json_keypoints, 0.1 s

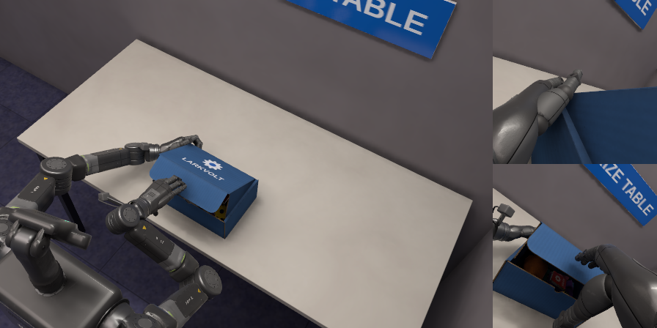R 435 36 1013, 43 -1 -90, 90 -3 43, 96, tips 15 -12 123, 21 106 124, 4 107 125, -13 107 122, -28 105 102. L 692 109 881, 15 -93 -34, -96 -6 -27, 0, tips 64 -96 79, 23 -80 105, 4 -84 111, -13 -78 106, -32 -68 91. Base. Camera -141 -565 2297, 52 29 -81, 54 -84 4
{"right": {"points": [383.4, 37.3, 1120.7, 383.2, 37.4, 987.4, 487.7, 34.3, 1037.8], "thumb": [14.9, -12.4, 122.9], "index": [21.2, 105.6, 124.3], "middle": [4.4, 106.6, 125.0], "ring": [-13.0, 107.0, 121.7], "little": [-28.2, 104.5, 102.1]}, "left": {"points": [673.2, 219.8, 922.5, 682.1, 108.0, 878.6, 701.4, 109.2, 884.0], "thumb": [64.0, -96.1, 79.3], "index": [23.3, -80.2, 104.8], "middle": [4.4, -84.2, 110.9], "ring": [-13.2, -78.3, 105.8], "little": [-32.1, -68.1, 90.9]}, "base": [0.0, 0.0, 0.000]}

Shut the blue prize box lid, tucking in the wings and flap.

{"right": {"points": [403.8, 37.6, 1143.0, 393.1, 37.5, 1010.3, 500.8, 34.5, 1051.9], "thumb": [14.9, -11.8, 122.5], "index": [21.1, 106.3, 123.9], "middle": [4.9, 107.2, 125.7], "ring": [-13.0, 107.2, 121.7], "little": [-28.1, 104.7, 102.2]}, "left": {"points": [672.8, 219.4, 922.2, 681.8, 107.6, 878.4, 701.1, 108.9, 883.8], "thumb": [64.4, -95.6, 80.2], "index": [23.1, -80.5, 104.8], "middle": [4.3, -84.3, 110.9], "ring": [-13.1, -78.0, 105.4], "little": [-32.0, -68.6, 90.9]}, "base": [-0.1, 0.0, 0.000]}
